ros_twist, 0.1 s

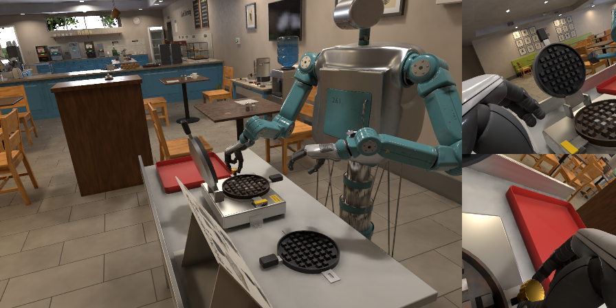R 468 -287 109, 0 -1 -100, 36 -93 1, 14, tips 15 26 125, 15 68 126, 6 44 74. L 442 69 219, 12 -58 -81, -81 42 -42, 56, tips 15 -11 125, 21 -82 126, 4 -83 125. Base. Camera 1176 737 652, -52 -77 -35, -81 58 -6

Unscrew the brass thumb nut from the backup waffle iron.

right_twist: {linear: {x: 0.005, y: -0.004, z: 0.000}, angular: {x: -0.01, y: 0.00, z: 1.10}}
right_gripper: {position: 0.000}
right_thumb: {thumb_x: 0.005, thumb_y: 0.062, thumb_z: -0.014}
right_index: {index_x: 0.009, index_y: -0.058, index_z: -0.014}
right_middle: {middle_x: 0.001, middle_y: 0.006, middle_z: -0.024}
left_twist: {linear: {x: 0.000, y: 0.000, z: 0.000}, angular: {x: 0.00, y: 0.00, z: 0.00}}
left_gripper: {position: 0.056}
left_thumb: {thumb_x: 0.000, thumb_y: 0.000, thumb_z: 0.000}
left_index: {index_x: 0.000, index_y: 0.000, index_z: 0.000}
left_middle: {middle_x: 0.000, middle_y: 0.000, middle_z: 0.000}
cmd_vel: {linear: {x: 0.000, y: 0.000}, angular: {z: 0.00}}
